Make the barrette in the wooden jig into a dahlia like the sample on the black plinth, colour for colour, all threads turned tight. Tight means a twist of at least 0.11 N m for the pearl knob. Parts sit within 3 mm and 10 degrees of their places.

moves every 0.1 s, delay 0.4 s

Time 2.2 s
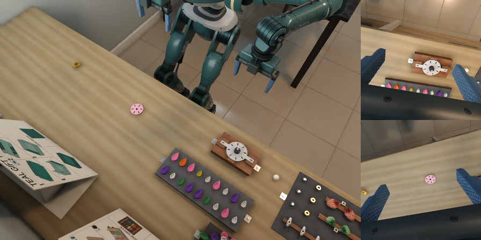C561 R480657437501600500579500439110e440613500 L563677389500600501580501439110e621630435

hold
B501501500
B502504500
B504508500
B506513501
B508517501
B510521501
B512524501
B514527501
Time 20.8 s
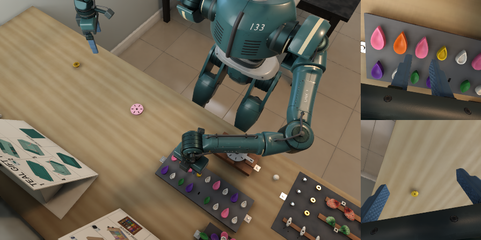C561 R419691449500600500507500400110e449653516 L511730330501600500581499441029e586673335

hold
L500501500
L500503500
L500506500
L500508500
L500510500
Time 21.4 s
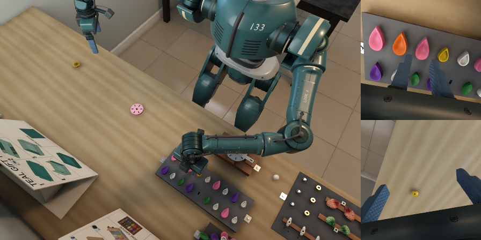C561 R419691449500600500507500400110e449653516 L511731330500600499580499441029e586674335

L499509500e499501501
L499507500e499501501
L500504500
hold
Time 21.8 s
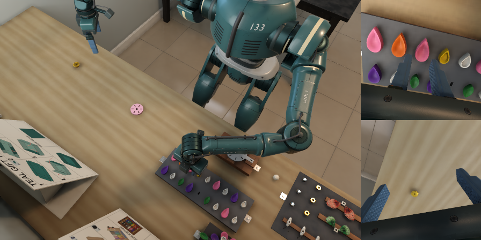C561 R419691449500600500507500400110e449653516 L511733330501600500580499440029e586675335

hold
L500500500500500500488
hold
hold
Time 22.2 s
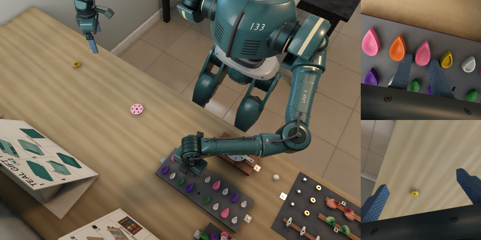C561 R419691449500600500507500400110e449653516 L511736330500600499580499441029e586676336

hold
hold
L500500501500500500495
hold
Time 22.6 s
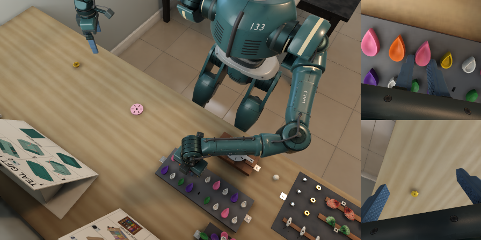C561 R419691449500600500507500400110e449653516 L511737330500600499580499441022e586676336

L500500500
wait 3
L500496500
L500491500
L502484501
L506479502500502500500
L516477505500505500500
L526480508501508500500
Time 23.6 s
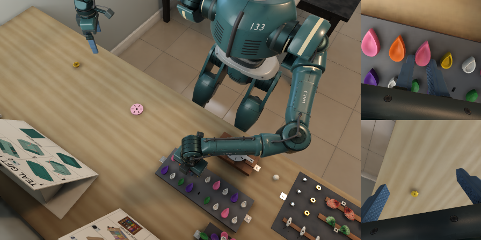C561 R419691449500600500507500400110e449653516 L511736330500600499580499440021e586676336

L535488511501510500500e533493492
L540495513500512500500e539493493
L542499514500513499500e540497496
L542500515501513499500e539500499
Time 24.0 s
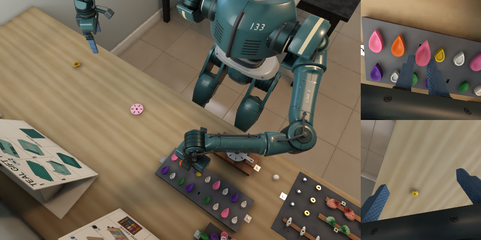C561 R419691449500600500507500400110e449653516 L515727332500600499577499437021e593672333

L540501514501513499500e538499501
L537501512500512500500e535496502
L527502509500509500500e526499503
L517503506501505499500e516500502
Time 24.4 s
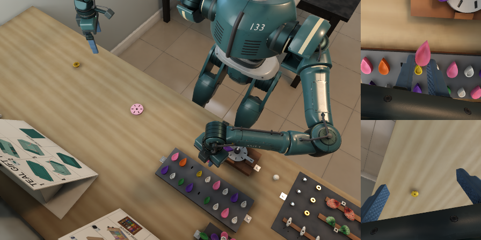C561 R419691449500600500507500400110e449653516 L531725337500600499566500424021e609670331

L508505503501502499500
L503505501
hold
L500502500
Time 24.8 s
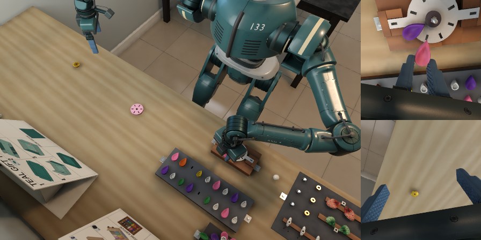C561 R419691449500600500507500400110e449653516 L545725342500600500554500416021e621670332

hold
hold
hold
hold
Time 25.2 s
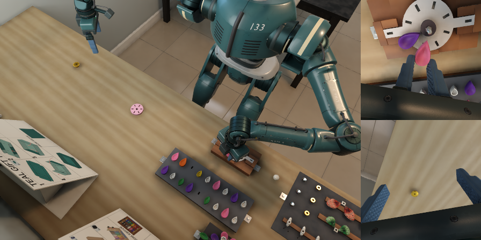C561 R419691449500600500507500400110e449653516 L546727342500600500553500415021e621670332

L500501500
L500504500
L500506500
L499506501
L499506501
L500506500
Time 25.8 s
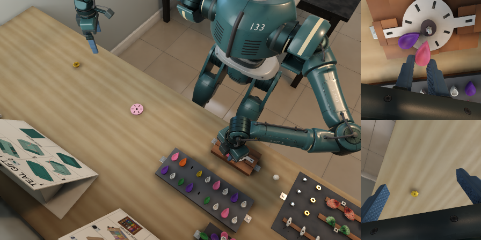C561 R419691449500600500507500400110e449653516 L546727342500600500553500415021e621670333

L500505500
L500504500
L500503500
L500503500
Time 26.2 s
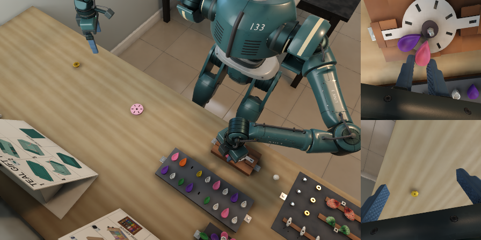C561 R419691449500600500507500400110e449653516 L546730342500600500553500415021e621671333

L500502500
L500502500
L500501500500500500510
L500501500500500500505
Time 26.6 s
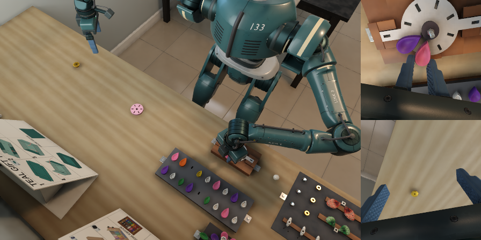C561 R419691449500600500507500400110e449653516 L546732342500600500553500415021e621672333

hold
hold
hold
hold
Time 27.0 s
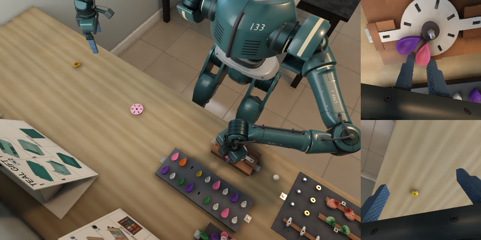C561 R419691449500600500507500400110e449653516 L546732342500600500553500415026e621672333

L499496500
L499493499
L498488498
L496487497500499500500
L491490493500498500500
L485495488500496500503
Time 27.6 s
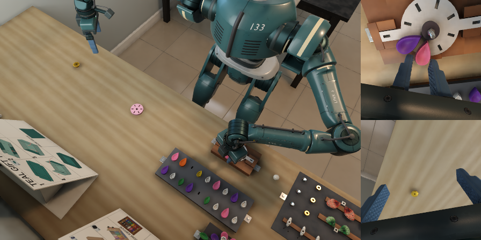C561 R419691449500600500507500400110e449653516 L546731342500600500553500415026e621672333

L477498481500493500500
L470499475500491500500
L466500472499490500500
L465500471499490500500
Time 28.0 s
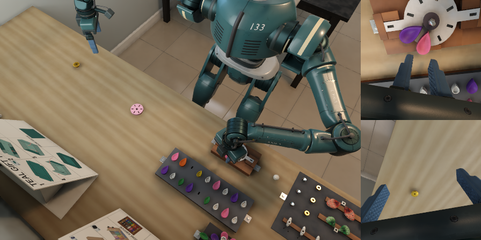C561 R419691449500600500507500400110e449653516 L543727340500600500555500416028e619671332

L465500471499489500500e464495501
L465500470500489501500
L465500470500489501500
L467501472499490500500
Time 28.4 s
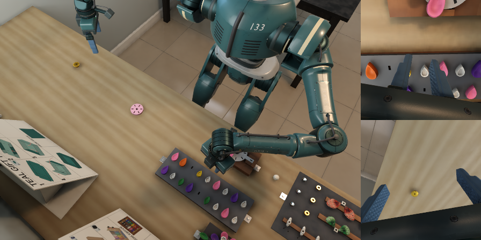C561 R419691449500600500507500400110e449653516 L529727328501600500566499425029e604671332

L473501477499492500500
L480503483499494501500
L488507489
L494510494499498500500
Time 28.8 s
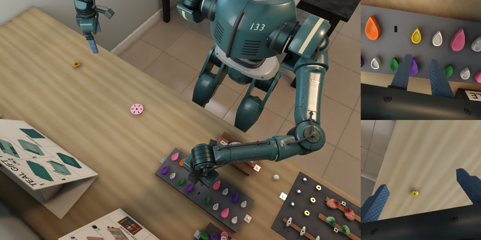C561 R419691449500600500507500400110e449653516 L516727318501600501576500435029e592670333

L498510498
L499507500
L500503500
hold
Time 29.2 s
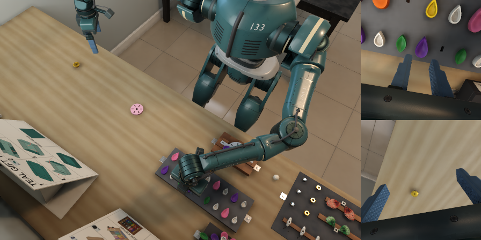C561 R419691449500600500507500400110e449653516 L509729312500600500580500441029e581670336

hold
L500500500
hold
L500502500
L500503500
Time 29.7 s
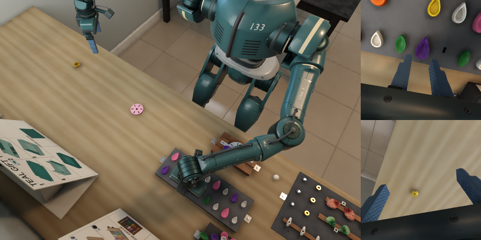C561 R419691449500600500507500400110e449653516 L509731312501600500581499441029e580671337

L500506501500501500500
L500508501
L500510500
L500509500
L500507500
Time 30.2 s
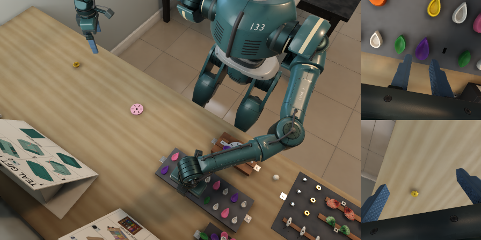C561 R419691449500600500507500400110e449653516 L509732312500600500581499441029e580671337

L500504500
hold
hold
L500500500500500500488
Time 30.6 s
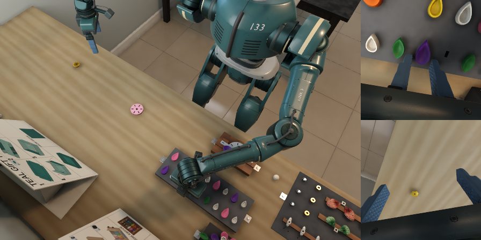C561 R419691449500600500507500400110e449653516 L509736312501600500580499440029e579673338

hold
hold
hold
hold
L500500500500500500495
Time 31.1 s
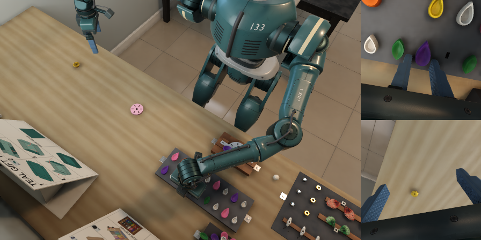C561 R419691449500600500507500400110e449653516 L509736312501600500580499440028e579674338

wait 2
L500497500
L500493500
L501486501500501500500
L502481502500503500500
L506479507500508500500
L512480514500516500500e519490491
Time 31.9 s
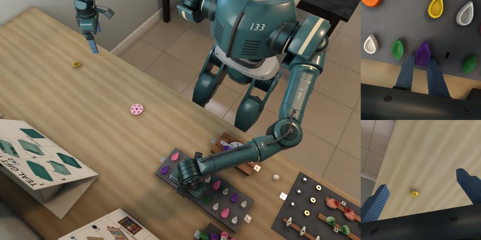C561 R419691449500600500507500400110e449653516 L509736312501600500580499440021e579673337

L519485522500526500500e528492490
L526492529501534500500e533495490
L530498535501541499500e536501493
L533500538501544499500e536502495
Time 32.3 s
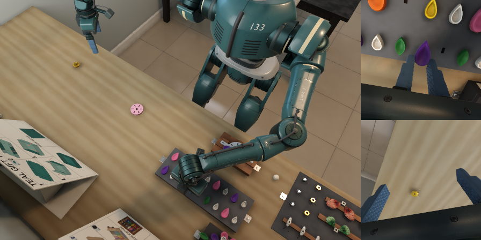C561 R419691449500600500507500400110e449653516 L510729313500600499577499436021e582671336

L534500540501546499500e535499496
L534501540500547499500
L534501540500547499500
L534501540501546499500
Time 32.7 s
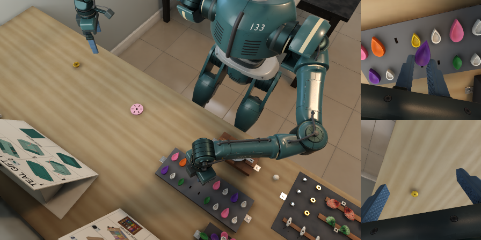C561 R419691449500600500507500400110e449653516 L520725324500600499541499409021e595669332

L533501539501545499500
L531500537501543500500
L527500531500537500500
L521501524500529500500e514495501
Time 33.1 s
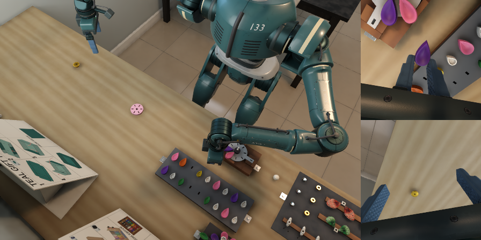C561 R419691449500600500507500400110e449653516 L535725342500600499468499405021e612668331

L514503516501519499500e507498501
L507504509501511499500e502501501
L503505504e502501500
L501505501e501501500
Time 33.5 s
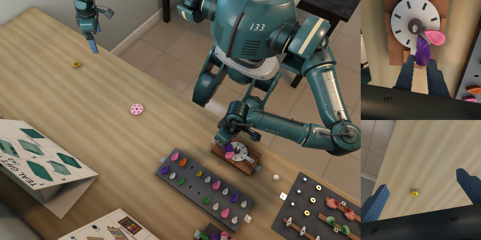C561 R419691449500600500507500400110e449653516 L547725356499600499422499437021e620668332

L500503500
hold
hold
hold
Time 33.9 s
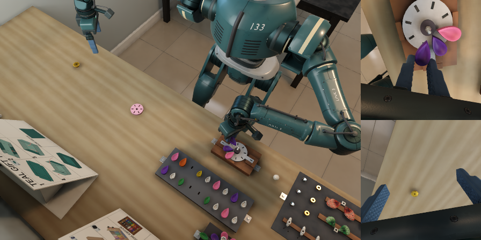C561 R419691449500600500507500400110e449653516 L550727360500600500414500449021e621668332

hold
L500501500
L500503500
L500505500
L499505500
L499505500
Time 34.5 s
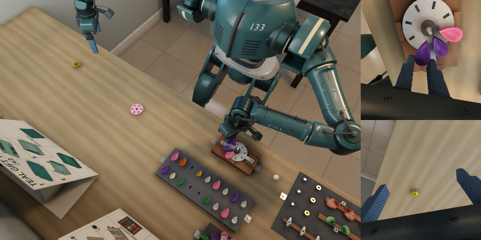C561 R419691449500600500507500400110e449653516 L550727360500600500414500449021e620668332

L500506500
L500505500
L500504500
L500504500
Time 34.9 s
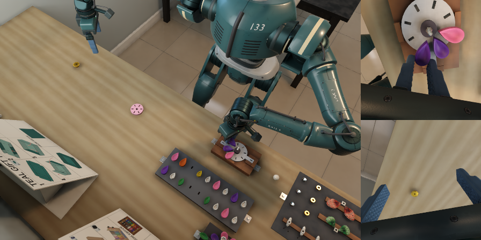C561 R419691449500600500507500400110e449653516 L550729360500600500414500449021e620669332

L500504500
L500503500
L500502500
hold
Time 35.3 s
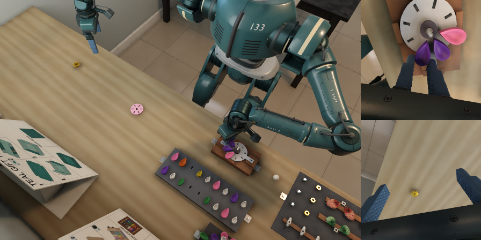C561 R419691449500600500507500400110e449653516 L550731360500600500414500449021e620670332

L500501500500500500510
L500501500500500500505
hold
hold
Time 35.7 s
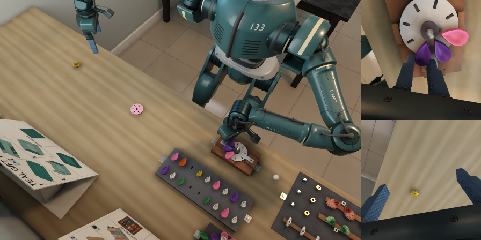C561 R419691449500600500507500400110e449653516 L550732360500600500414500449021e620670332

hold
hold
L499496501
L499491501
